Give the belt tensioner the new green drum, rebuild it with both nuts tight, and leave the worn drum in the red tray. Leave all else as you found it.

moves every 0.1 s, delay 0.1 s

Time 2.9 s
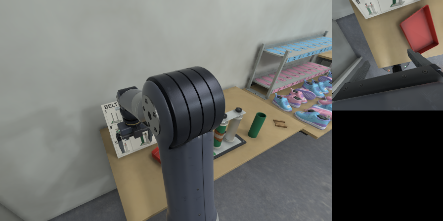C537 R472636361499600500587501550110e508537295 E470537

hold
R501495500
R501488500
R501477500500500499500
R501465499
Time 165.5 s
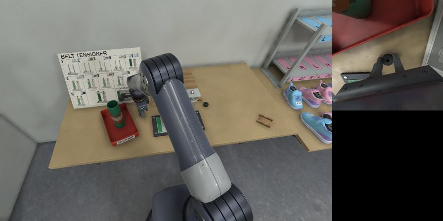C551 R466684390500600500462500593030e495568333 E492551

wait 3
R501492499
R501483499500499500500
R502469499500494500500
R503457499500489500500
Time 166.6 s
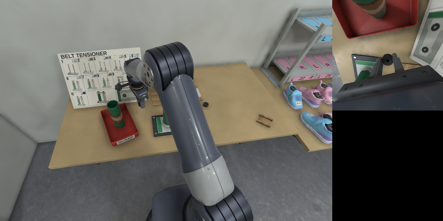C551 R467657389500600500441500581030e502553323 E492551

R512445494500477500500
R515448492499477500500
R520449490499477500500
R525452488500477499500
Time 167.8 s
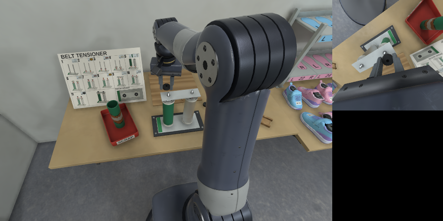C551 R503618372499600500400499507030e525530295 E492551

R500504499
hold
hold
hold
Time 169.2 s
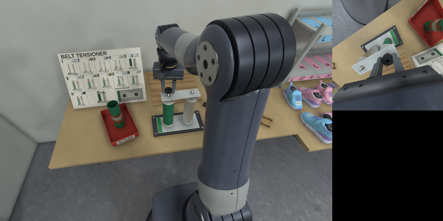C551 R501623373500600500400500507030e523532297 E492551

R501504499
R501504500
R500504500
R500504499
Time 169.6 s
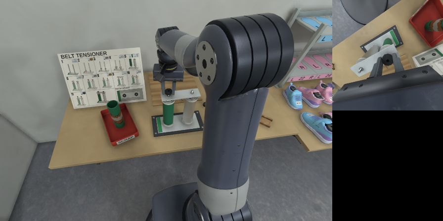C551 R501625373500600500400500507030e522532298 E492551

R501503499
hold
hold
R500501500501524500500
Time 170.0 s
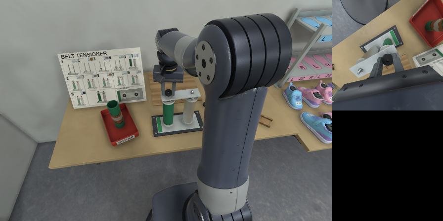C551 R503624372500600500400500507030e525530297 E492551

R500501500501548500500
R501502500501557500500
R501502500501559500500
R501502500501559500500
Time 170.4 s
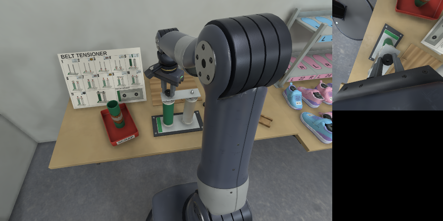C551 R503624372500600499432500573030e525530297 E492551

R501502499501560500500
R501502499501559499500
R501502499501560499500
R501502499501560500500
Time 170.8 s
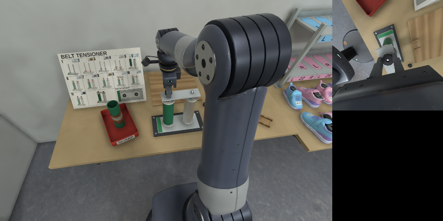C551 R501626373500600500513500599030e522532298 E492551

R501502499501559500500
R501502498501559499500
R501502498501559499500
R501501498501559499500
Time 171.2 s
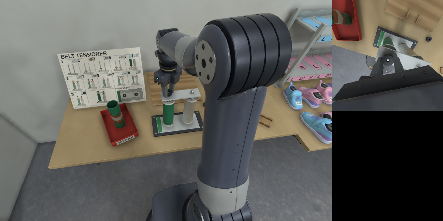C551 R501626374500600500584500554030e522533298 E492551

R501501498501559499500
R501501498501558499500
R501501498501559499500
R501501498500559500500
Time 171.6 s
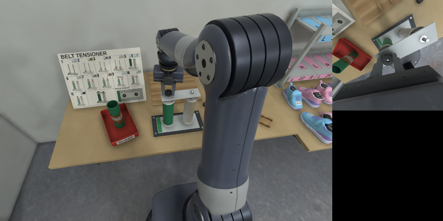C551 R501626374500600500595500470030e522532298 E492551

R500501498500559500500
R500501498500560499500
R500501498500559500500
R500501498501558500500
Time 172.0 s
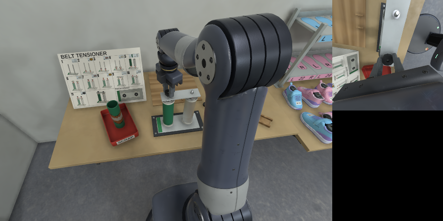C551 R501626373500600500539500408030e522532298 E492551

R500502498501558500500
R500502498501559500500
R500502499501560500500
R500502499501559499500
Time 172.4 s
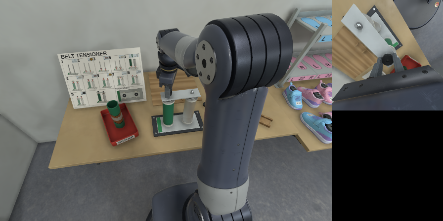C551 R501626373499600500455500411030e522532298 E492551

R500502499501554499500
R500501499501536500500
hold
hold
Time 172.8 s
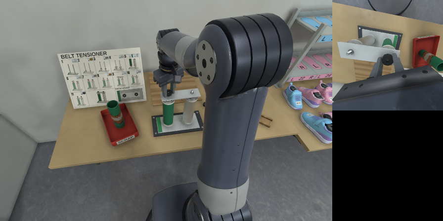C551 R501626373500600500417499445030e522532298 E492551

hold
R501499499500500500500
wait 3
R500500499500500500510
R500500500500500500508
R501499500
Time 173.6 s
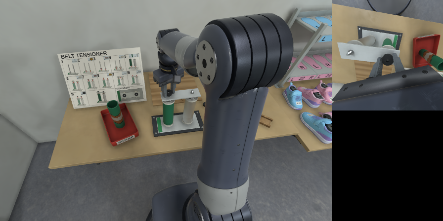C551 R501626373500600500417499445039e522532298 E492551

hold
R501500499500491500500
R500501499500469500500
R500501499500451500500
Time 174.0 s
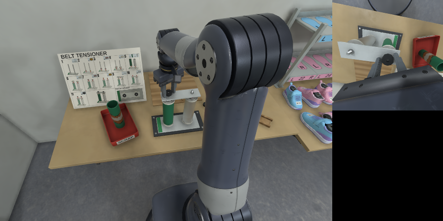C551 R501626373500600500423500436038e522532298 E492551

R500500500500444500500
R500500500500441500500
R501500500500441500500
R501500499499441500500
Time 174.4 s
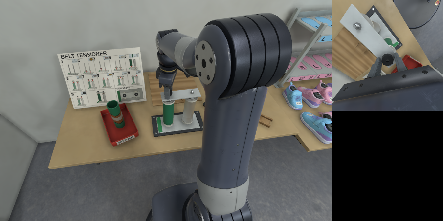C551 R501627373500600500496500400038e522532298 E492551

R501499499499441500500
R500499499500441500500
R500499499500442500500
R501500500499441500500
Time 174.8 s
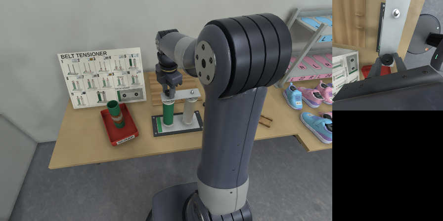C551 R501626373500600500574500433038e522532298 E492551

R501500500499442500500
R501499500499443500500
R501499499500442500500
R501500499500440500500
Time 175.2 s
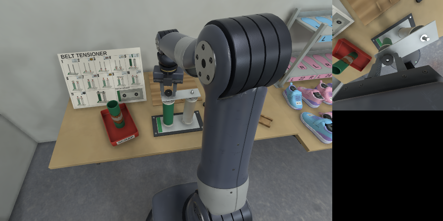C551 R501626373500600500599500512038e522532298 E492551

R500500499499441500500
R500499500499442500500
R501499500499441500500
R501499499500442500500
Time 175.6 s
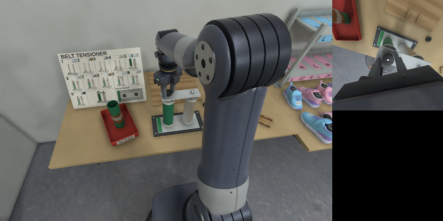C551 R501626373500600500554500584038e522532298 E492551

R501500499500442500500
R501500499499441500500
R501500500499441500500
R500499500500441500500
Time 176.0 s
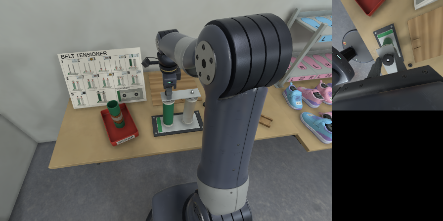C551 R501627373500600500470500595038e522533298 E492551

R500499499500442500500
R501499499499442500500
R501500500499443500500
R501500500500450501500
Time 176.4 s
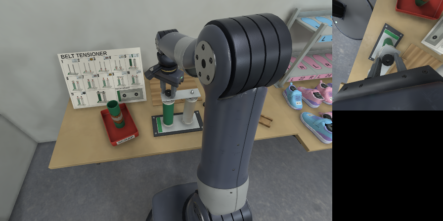C551 R501626373500600500408500539038e522533298 E492551

R500500499500472501500
R501499499500492500500
hold
hold
